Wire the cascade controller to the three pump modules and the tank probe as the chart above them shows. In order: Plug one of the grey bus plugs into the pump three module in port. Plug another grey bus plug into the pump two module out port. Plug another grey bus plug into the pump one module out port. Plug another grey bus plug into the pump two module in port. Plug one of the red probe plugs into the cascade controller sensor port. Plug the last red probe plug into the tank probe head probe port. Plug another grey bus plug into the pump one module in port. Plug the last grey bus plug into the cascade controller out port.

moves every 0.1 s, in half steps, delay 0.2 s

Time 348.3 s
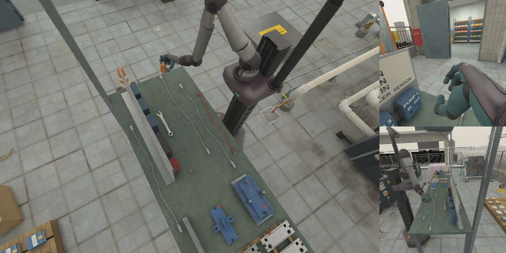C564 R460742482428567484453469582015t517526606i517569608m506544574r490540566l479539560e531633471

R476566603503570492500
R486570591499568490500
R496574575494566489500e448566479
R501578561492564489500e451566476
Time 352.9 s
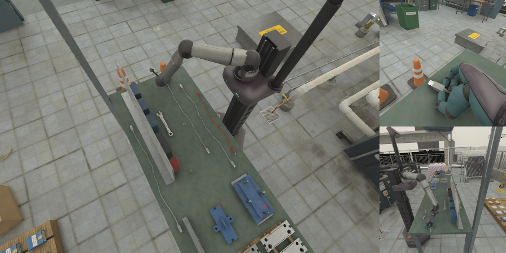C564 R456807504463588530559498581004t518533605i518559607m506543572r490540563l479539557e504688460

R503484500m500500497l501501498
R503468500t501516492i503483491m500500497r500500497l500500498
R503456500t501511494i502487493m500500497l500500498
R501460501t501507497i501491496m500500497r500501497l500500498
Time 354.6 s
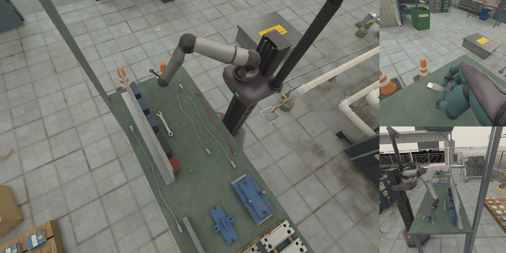C564 R456792486459589520539497592004t518533606i519559608m506545563r490543555l478542550e506669449

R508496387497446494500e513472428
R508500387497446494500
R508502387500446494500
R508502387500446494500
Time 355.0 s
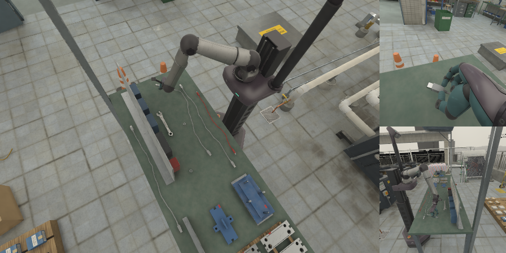C564 R457791470457590509515497599004t518533606i519559608m506545563r490543555l478542550e508664438

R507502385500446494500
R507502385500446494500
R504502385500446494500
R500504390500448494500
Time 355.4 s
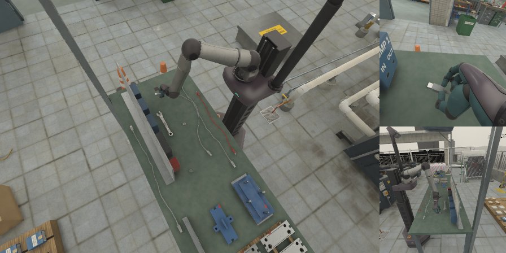C564 R457792452459591496485497599004t518533606i519559608m506545563r490543555l478542550e510662429

R484506400500456497500
R470508411500468497500
R458510429499480499500
R456510448
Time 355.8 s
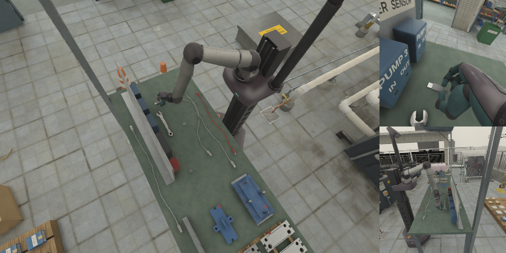C564 R457793434464592486460498592004t518533606i519559608m506545563r490543555l478542550e511662423

R469508469
hold
hold
hold
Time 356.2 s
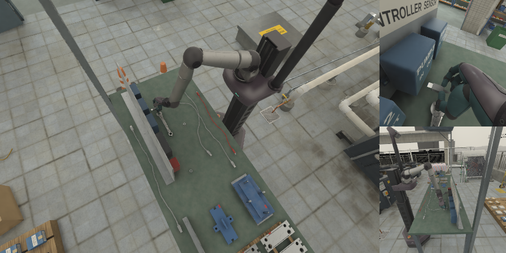C564 R450794426466593484454499589004t518533606i519559608m506545563r490543555l478542550e511665421

hold
hold
R501498501t502508496
R500498503
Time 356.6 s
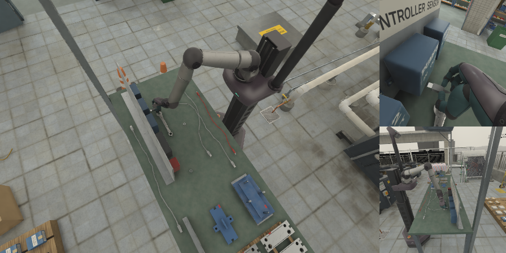C564 R450794426466593484454499589004t518533606i519559608m506545563r490543555l478542550e511665421

hold
hold
R499498504500498500500
R499496504501494499500
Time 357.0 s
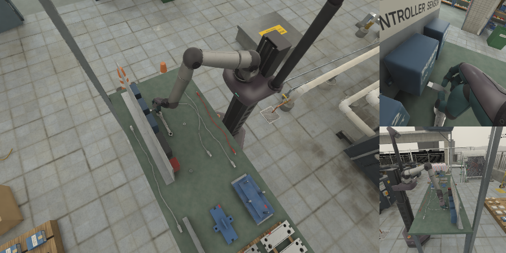C564 R450794426466593484454499589004t519533606i519559608m506545563r490543555l478542550e511665421

R496496504501492499500
R493496501501492499500
R490498499
R487498496
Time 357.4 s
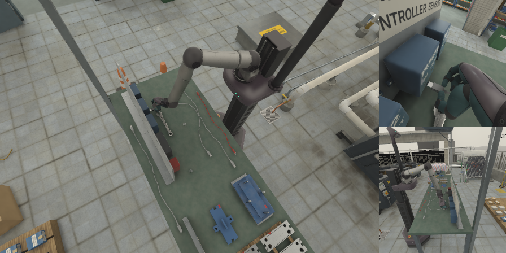C564 R449794426467593483451498587004t519533606i519559608m506545563r490543555l478542550e511665421

R487500493
R487498493
R486498492t501509495i501491494
R486498492t501511494i501489493
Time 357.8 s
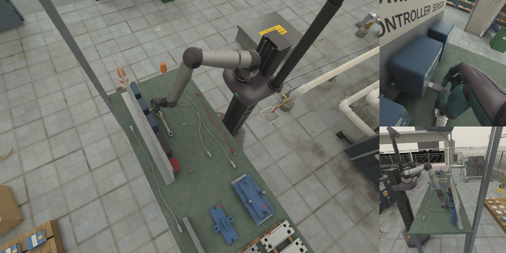C564 R448794426468593483450498587004t519533606i519559608m506545563r490543555l478542550e511666421

R490500493t502513493i502487492
Rt501515492i503486492
Rt499511495i502490495
Rt499509496i501491497
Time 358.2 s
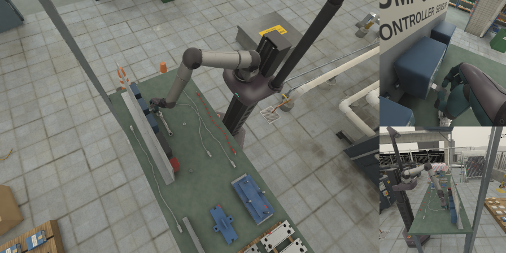C564 R445794424467593483450498587000t520540603i520551604m506545563r490543555l478542550e510666421

Rt498499503i500500504m500498511r500497511l501497509
Rt498501502
Rt498503502i499500502
Rt500504498i500496498r500500502
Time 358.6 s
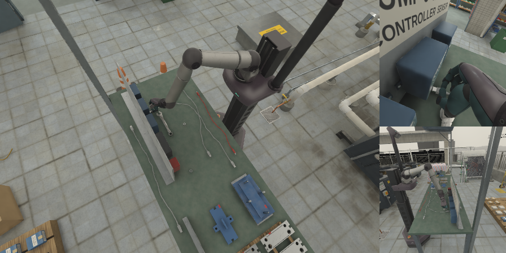C564 R445794424467593483450498587000t518539606i520552608m506543571r490540564l479539557e510667421

Rt501507496i501493496m500500497r500500497l501500497
R504500504t501504497i501495497m500500498r500500498l501500498
R514506520497502508500t500499499i500501499
R525514537494502514500t499491501i498511500m500500502r500500501l500500501
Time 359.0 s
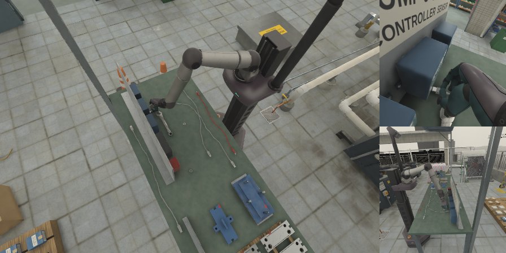C564 R445794424467593483450498587000t518541606i519551608m506543571r490540564l479539557e510666421

R533520547493502518500t499485500i498517500r500500502l500500502
R531520545492502520500t499486501i498515500m500500502
R524514533m500501501l500500501
Rt500498500
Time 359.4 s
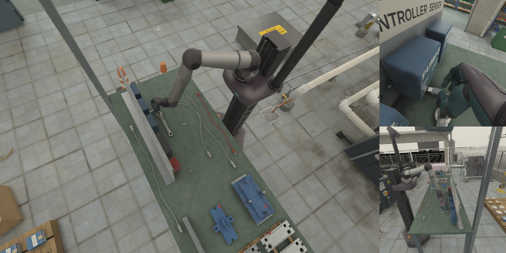C564 R449797430460590481451497587012t517527607i517566608m506543573r490540565l479539559e510668422

hold
hold
Ri500499500
hold
